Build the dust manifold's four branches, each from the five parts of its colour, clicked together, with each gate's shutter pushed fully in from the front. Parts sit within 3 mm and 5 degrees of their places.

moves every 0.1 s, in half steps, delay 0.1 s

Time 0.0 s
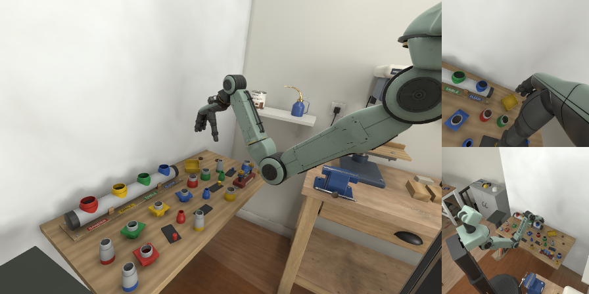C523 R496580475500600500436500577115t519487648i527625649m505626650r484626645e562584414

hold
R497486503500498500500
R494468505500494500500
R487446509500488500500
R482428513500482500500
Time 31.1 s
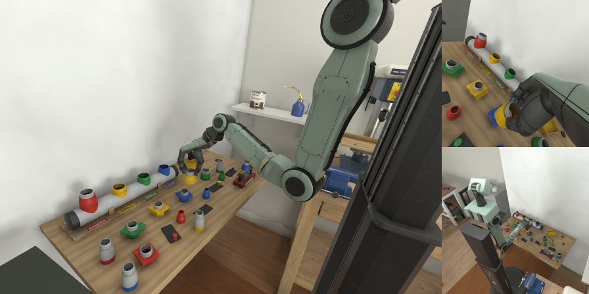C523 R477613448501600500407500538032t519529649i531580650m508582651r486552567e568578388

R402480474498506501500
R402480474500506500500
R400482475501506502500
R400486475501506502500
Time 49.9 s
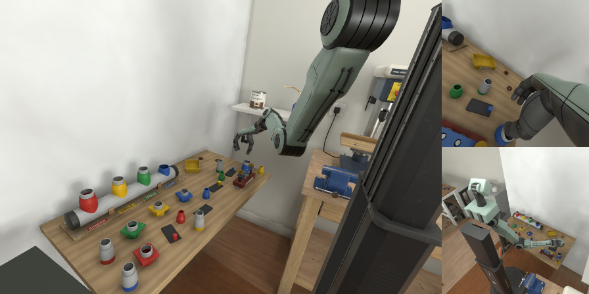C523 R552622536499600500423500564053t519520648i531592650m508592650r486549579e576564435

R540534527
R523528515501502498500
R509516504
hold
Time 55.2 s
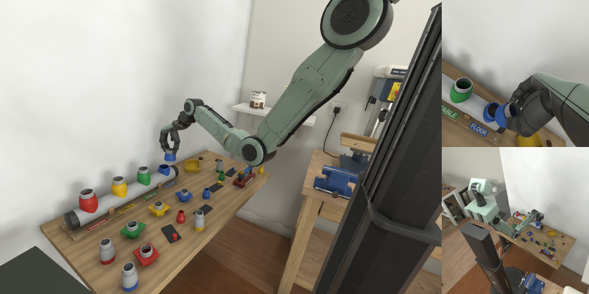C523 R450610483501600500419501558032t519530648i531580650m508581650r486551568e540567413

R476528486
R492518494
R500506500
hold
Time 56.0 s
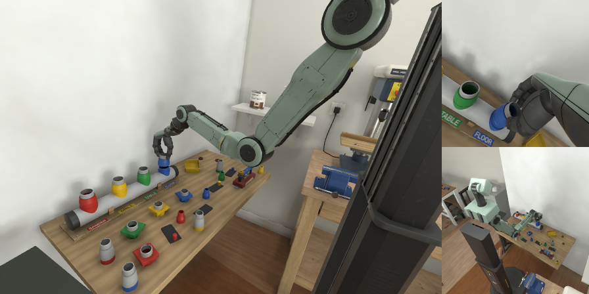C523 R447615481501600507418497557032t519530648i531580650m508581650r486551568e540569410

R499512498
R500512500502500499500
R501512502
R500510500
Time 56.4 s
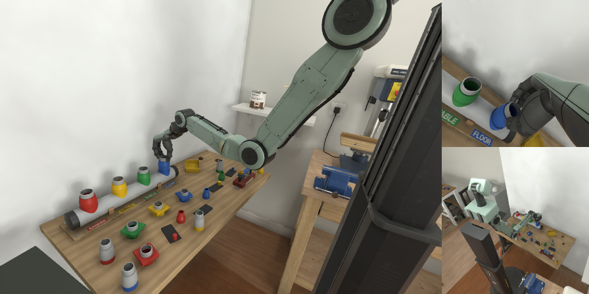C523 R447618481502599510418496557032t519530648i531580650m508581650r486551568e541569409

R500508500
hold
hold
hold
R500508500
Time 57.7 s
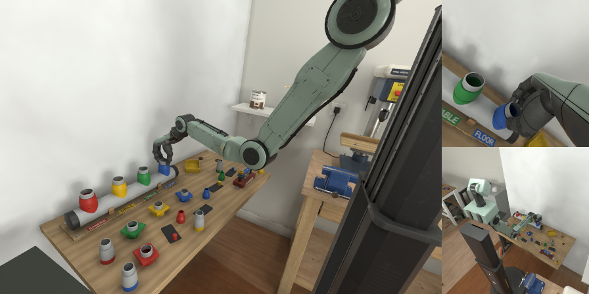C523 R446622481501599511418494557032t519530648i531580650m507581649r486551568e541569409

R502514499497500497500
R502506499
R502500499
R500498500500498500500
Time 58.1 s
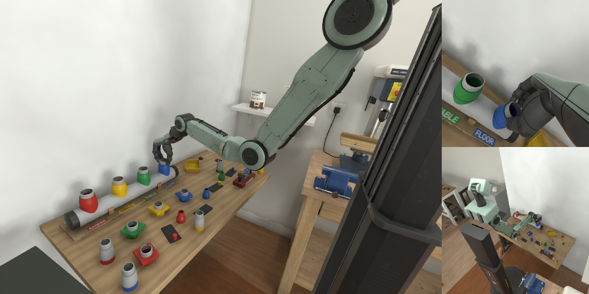C523 R446622481502599510418496558032t519530648i531580650m508581650r486551568e541569409

R500496500
R500494500
hold
hold
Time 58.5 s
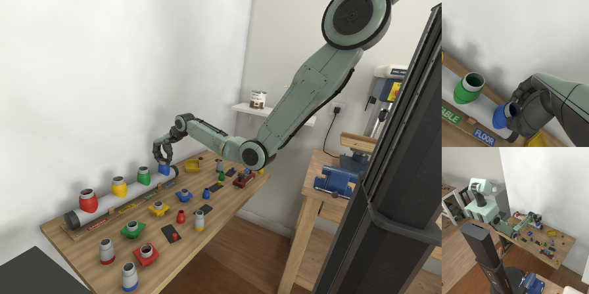C523 R447622481501599510418495557032t519530648i531581650m508581650r486551568e541569409

R500498500t502519495i499490497m500490496
R500500500t500501500i500500501m500501500
Rt500499500i500501500
hold
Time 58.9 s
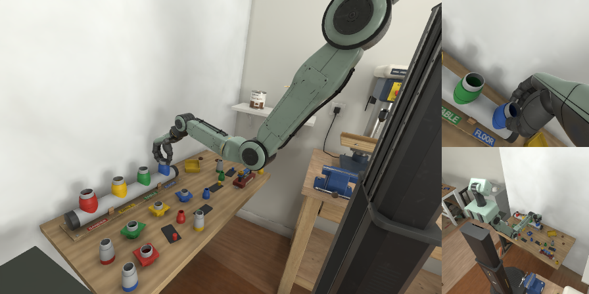C523 R446621481501599510418495557035t519528648i532582650m508582650r486551568e541569409

Ri500500499m500501500
R500500500t500500499i500501500m500502500
R500496500t500496500i500505500m500505500r500500501
R500488500t500492500i499510500m500508500r500498505
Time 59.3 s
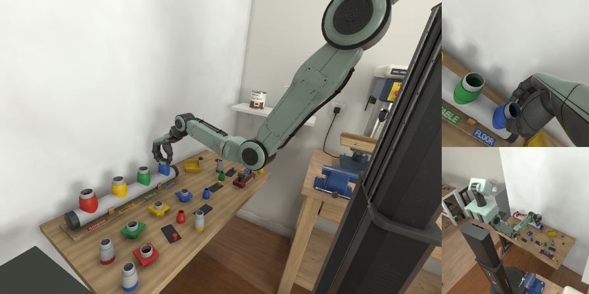C523 R446621481501599510418495557039t519526648i532584650m508585650r486551568e541569409

R502468499i499507500r500499506
R502452491498496501500t500497501r500499506
R506448461498486501500r500499506
R510454427498476499500r500499505
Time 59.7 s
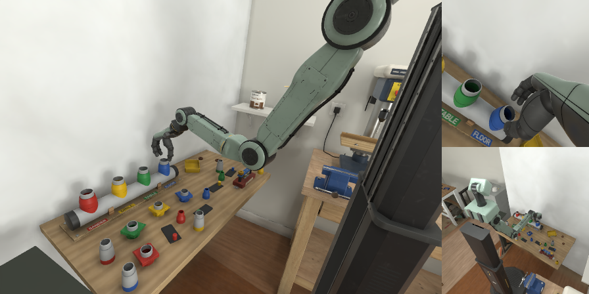C523 R447612477500600509415495553052t519520649i531591650m508591650r486549576e542570408

R512470406498472499500t500501500r500499504
R514486397498468499500
R515498395496466499500
R514502395496466499500
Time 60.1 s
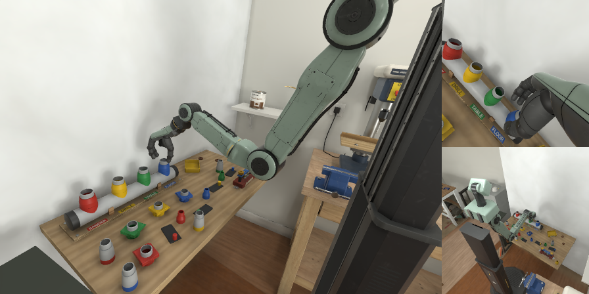C523 R450607456499600508405496532051t519521649i531591650m508591650r486548580e550574400

R514506395496464499500
R514510397495462497500
R514512397495462497500
R513512399496464499500
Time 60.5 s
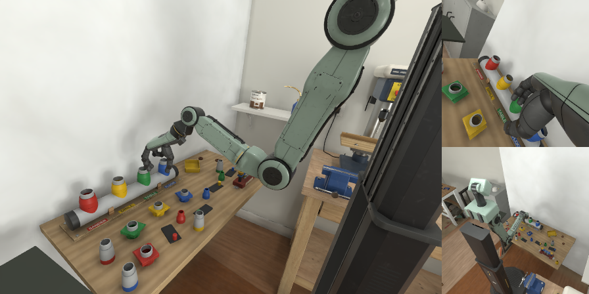C523 R453609433498600506400497505051t519521649i531591650m508591650r486548580e557576393

R513516399496464499500
R513518399495464497500
R513518399495462497500
R515522399495462497500
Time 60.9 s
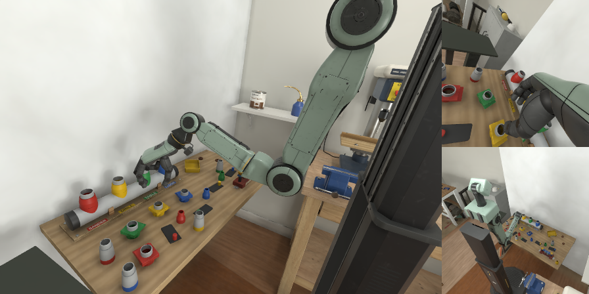C523 R455612411498600503403499477051t519521649i531591650m508591650r486548580e562577389

R514524397496464499500
R512526397498466499500
R513532399497466497500
R513536401497468497500
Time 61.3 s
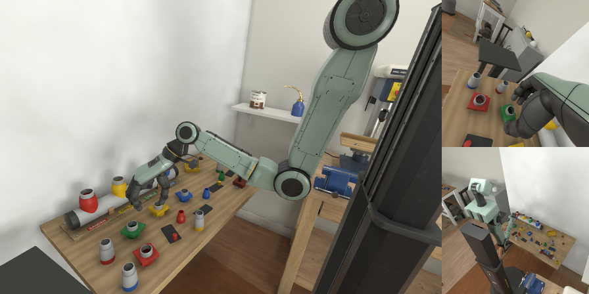C523 R458618389499600502412500453051t519521649i531591650m508591650r486548580e565578386

R510540414498472499500
R509542431498476499500
R507540455496484499500
R502534477496490499500
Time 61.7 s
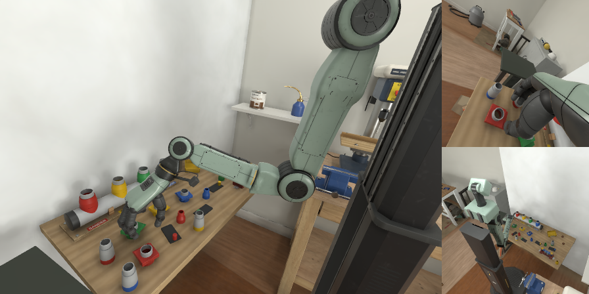C523 R460626373500600501422500438051t519521649i531591650m508591650r486548580e565578384

R502520491498494501500
hold
R500500500500500500500
hold
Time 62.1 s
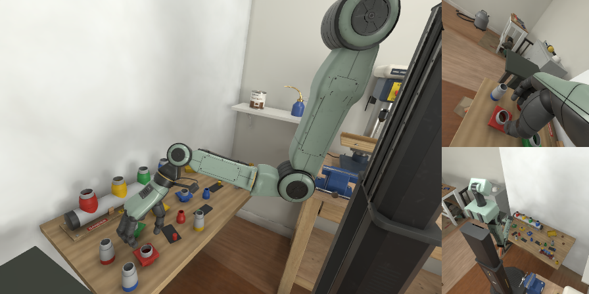C523 R460629372500600500423500436051t519521649i531591650m508591650r486548580e565578384

R500506500t500502500i500498500m501498500
R501526502t501504499m500498499
R501548502t501512498i500495499m500494498r500500497
R502550499t500501500i500499500m500499500r501500500
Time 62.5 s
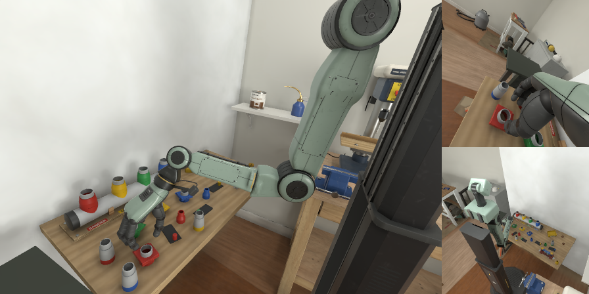C523 R460635372500600500423500436043t520526648i531589650m508588649r486549579e565578384

R502540499t500497501r500500501
R500530500
R500520500i500501500
R500510500t500499500
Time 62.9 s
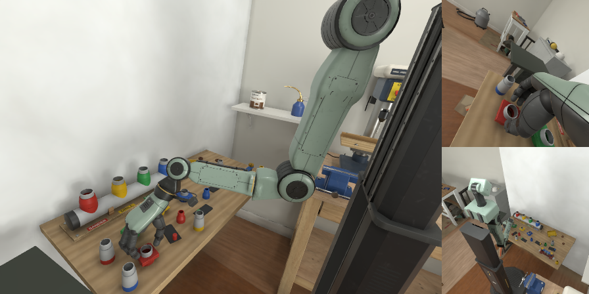C523 R460642372500600500423500436046t520524649i531589650m508589650r486549580e565578384

hold
hold
hold
R500502500t500504500i500497500m500496500
R500506500t500506500i500495500m500495500
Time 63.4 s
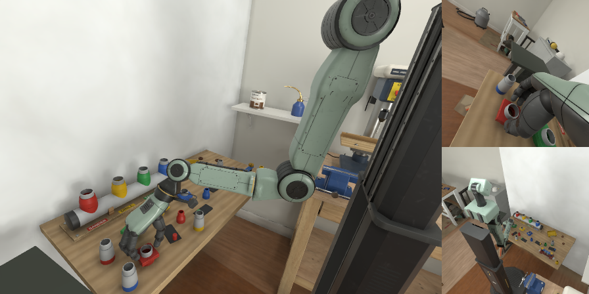C523 R460642372500600500423500436045t520524649i531589650m508588650r486549580e565578384

Rm500495500
Rt500505500i500495500m500495500
Rt500504500i500496500m500495500
Rt500499500i500495500m500495500
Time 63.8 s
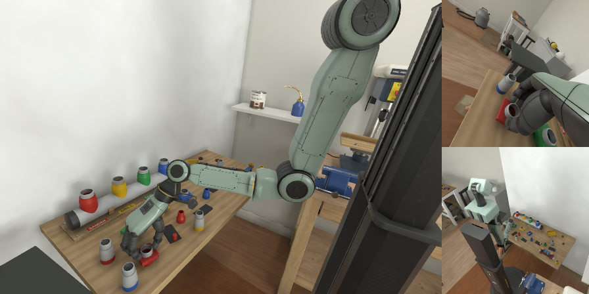C523 R460643372500600500423500436033t520530649i531583650m508581650r486549580e565578384

Rt500499500i500501500m500495500
R500500500i500501500m500495500
Rt500502500i500499500m500499500
Rt500513497i499493499m500496498r500500498
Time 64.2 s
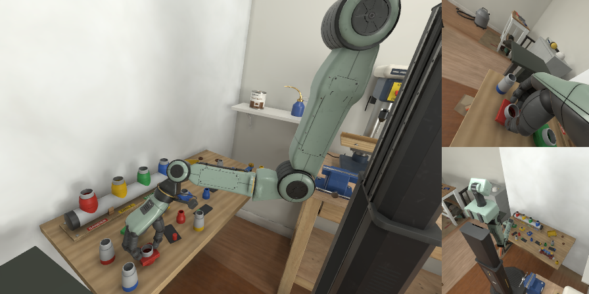C523 R460643372500600500423500436033t520527649i531582650m508577650r486549580e565578384

R500500500t501523494i499489497m500492496r500500496
Rt502529491i498487496m499487494
R500494500m499486494r500500496
R500490500500502500500r500500497
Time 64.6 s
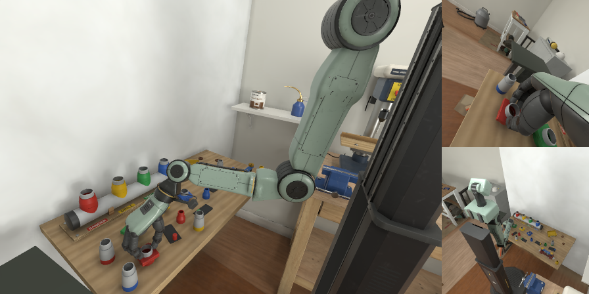C523 R460642372500600500423500436027t519532648i530578649m508577649r486549575e565578384

R500494500500514500500i499488497r500500497
R500498500500528500500t503527492r500501497
R500500500500542500500
R500498500500550500500r500501497
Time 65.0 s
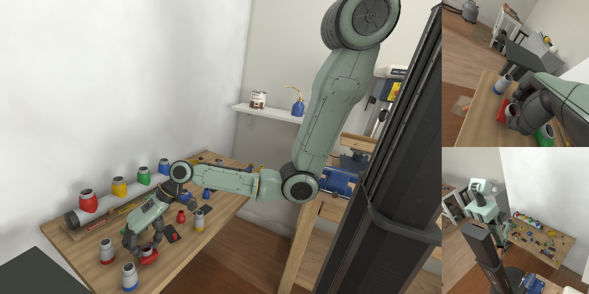C523 R460642372500600500412500453027t519532648i531578649m508577649r486549571e570578383

R500500500500550500500
R500498500501548502500r500501497
R499500498501548502500
R499500498500546500500
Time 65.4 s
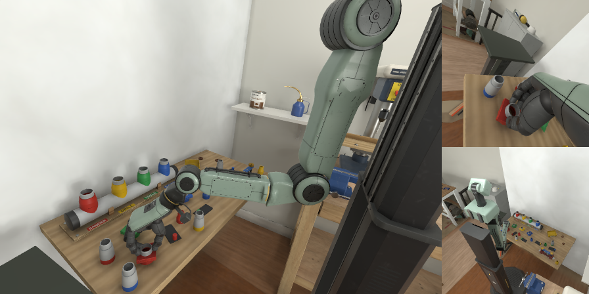C523 R460641372500600500401500489027t519532648i531578649m508577649r486551568e576578383

R502500499500546500500
R500500500500546500500
R500500500500548500500
R500498500500550500500
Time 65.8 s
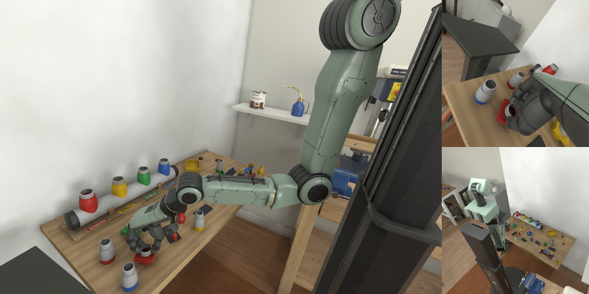C523 R460642372500600500403500524027t519532648i531578649m508577649r486551568e576578383

R499500498502552499500
R499500498502554499500
R498500501500558500500
R500500500499564498500
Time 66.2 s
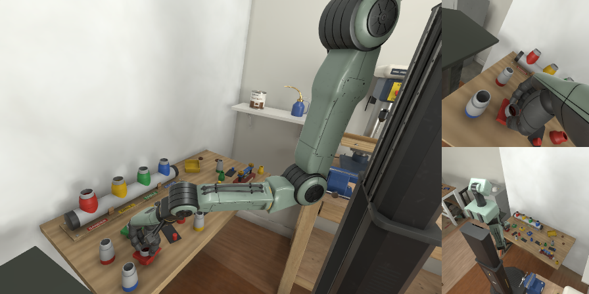C523 R460642372500600500421500562027t519532648i531578649m508577649r486551568e570578381

R499500498499566498500
R500500500500558500500
R500500500499544498500
R500504500499526498500
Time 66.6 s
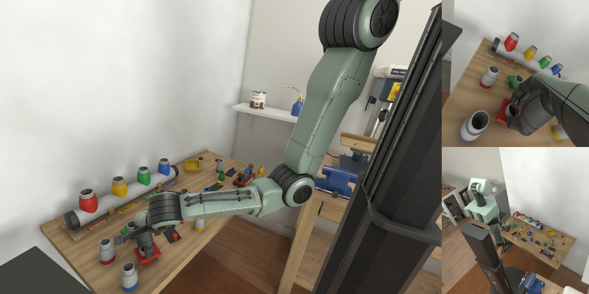C523 R460642372499600500455500589027t519532648i531578649m508577649r486551568e559577377

R500508500
R500508500
hold
hold
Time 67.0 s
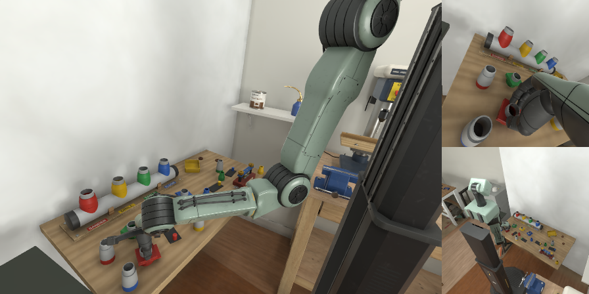C523 R460643372500600500458500591027t519532648i531578649m508577649r486551568e557577376

Rt504524493m500487495r500501499
Rt502511498i499495499m500494498r500501500
Rt499500500i500501500m499500500r500499500
Rt499500500m500501500r500499501
Rt499500500i500501500m500501500
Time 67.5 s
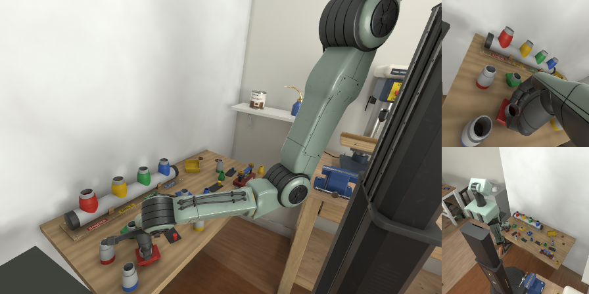C523 R460643372500600500458500591029t519530649i531579650m507578650r486551568e557577376

Ri500501500m500501500
Rt500499500i500502500m500502500
Rt500495499i500507500m500507500r500500501
Rt501491499i500511500m500512500r500498506
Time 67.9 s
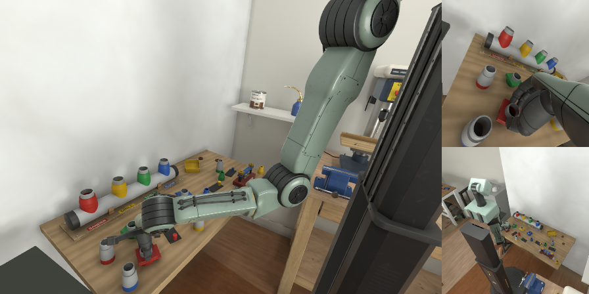C523 R460643372500600500458500591032t519529649i531581649m508580650r486550568e557577376

Rt501494500i499512500m501512500r500498507
Rt501498500m501509500r500499507
Ri500500501r500500505
Rt500501500i500496500m500501500r500500504
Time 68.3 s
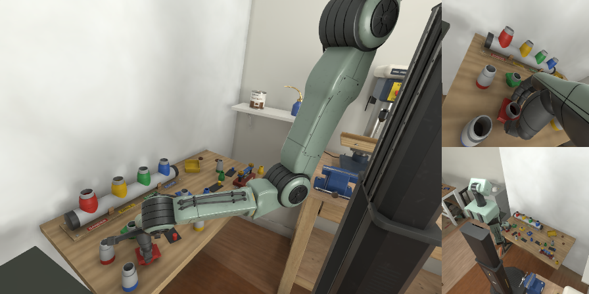C523 R460643372500600500458500591052t520522648i530593650m508593649r486548576e557577376

Rm500496500
Ri500498500
R500498500500490500500
R500498500500474500500
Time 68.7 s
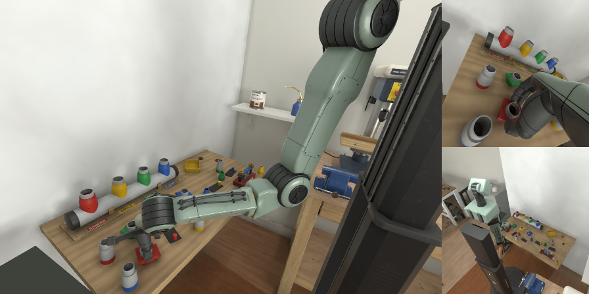C523 R460643372500600500457500590048t520523648i530589650m508590650r486548579e558577377

R500500500500454500500m500499500
R500500500500438500500
R502500501500434500500
R500498500499436502500
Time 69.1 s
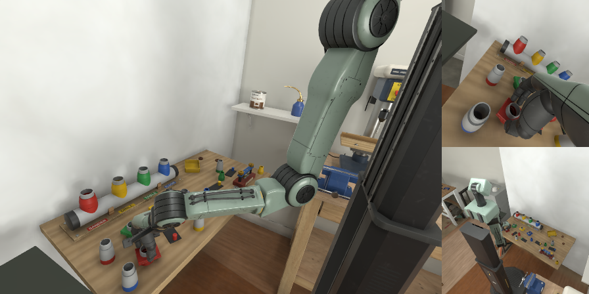C523 R460643372501600500427501568047t520523648i531589650m508589649r486548579e568578381

R500498500499440502500
R500500500500446500500
R500502500500450500500
R500500500498452501500
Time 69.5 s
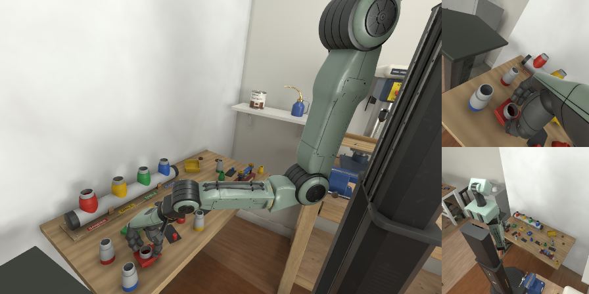C523 R460643372501600501405501530047t520523648i531589650m508589649r486548579e575578383

R501500502499452502500
R501500502499454502500
R500500500500454500500
R498500501500454500500
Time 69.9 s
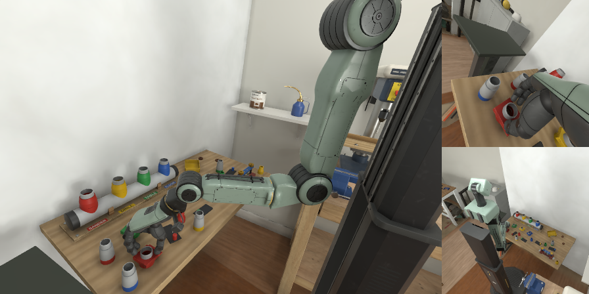C523 R461643372500600500400500494047t520523648i531589650m508589649r486548579e575578383

R498500501500452500500
R501500502500454500500
R501500502500458500500
R500500500500468500500
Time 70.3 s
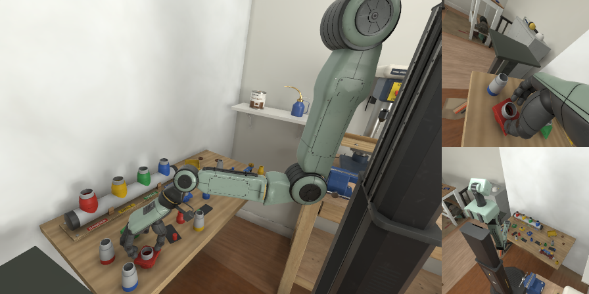C523 R460643372500600500408500460047t520523648i531589650m508589649r486548579e571578383

R500500500500484500500
hold
hold
R500478500
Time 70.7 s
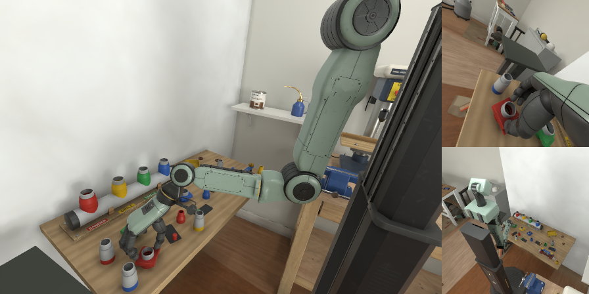C523 R460643372500600500413500450047t520523648i531589650m508589649r486548579e569578383

R500456500
R500446500
R500448500
R500448500
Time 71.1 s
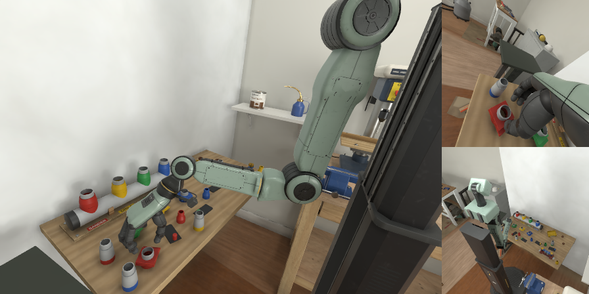C523 R460633372500600500413500450047t520523648i531589650m508589649r486548579e570578383

R500452500
R500470500
hold
hold
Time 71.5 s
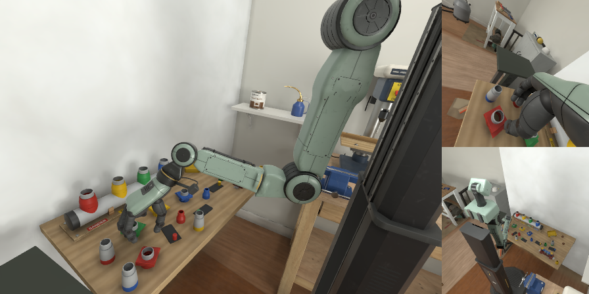C523 R460625372500600500413500450047t520523648i531589650m508589649r486548579e569578384

hold
R500498500500492500500
R500496500500482500500
R501498498500472500500
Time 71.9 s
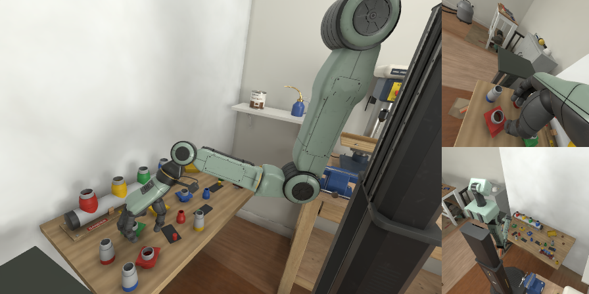C523 R460625372500600500417500444047t520523648i531589650m508589649r486548579e568578384

R503500495499466498500
R503500495499464498500
R503502497500464500500
R501502498498464501500
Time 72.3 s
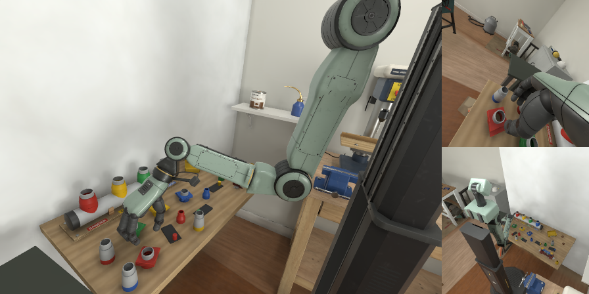C523 R461625371500600501435500424047t520523648i531589650m508589649r486548579e562578385

R503504497498464499500
R501504498500464500500
R501506498500464500500
R501506498499464498500
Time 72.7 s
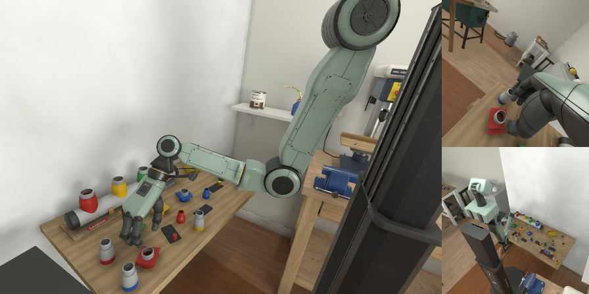C523 R462626370500600500459500409047t520523648i531589650m508589649r486548579e554576386

R502504499499464498500
R500504500500464500500
R500506500500464500500
R499506498500464500500
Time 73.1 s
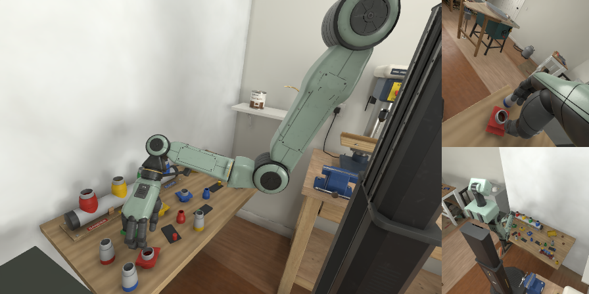C523 R462627370500600500486500401047t520523648i531589650m508589649r486548579e546574388

R499506498500466500500
R500504500500468500500
R500504500500472500500
R500504500501480498500
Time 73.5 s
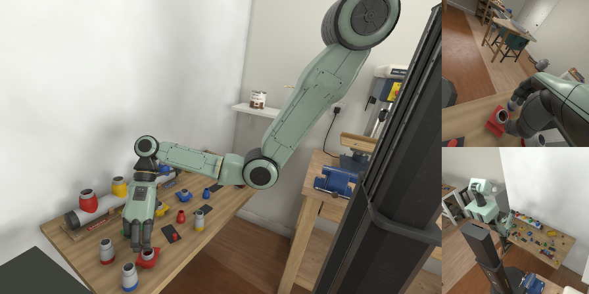C523 R462629370500600499511500401047t520523648i531589650m508589649r486548579e539572388

R500504500501486498500
R500502500500492500500
hold
hold
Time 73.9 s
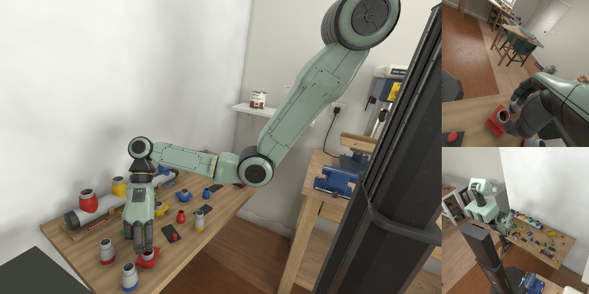C523 R462629370500600500517500402047t520523648i531589650m508589649r486548579e536571388

hold
R500526500
R499550498
R501550498
R500540500
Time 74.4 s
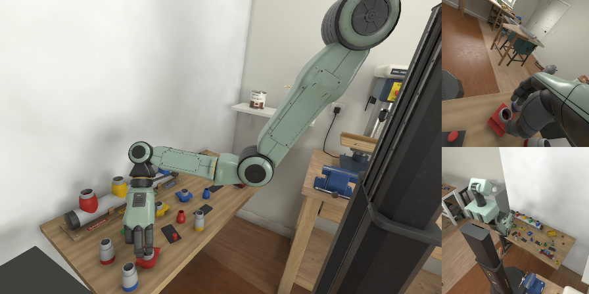C523 R462636370501600500517500402047t520523648i531589650m508589649r486548579e536571388

R500530500
R500518500
R500508500
hold
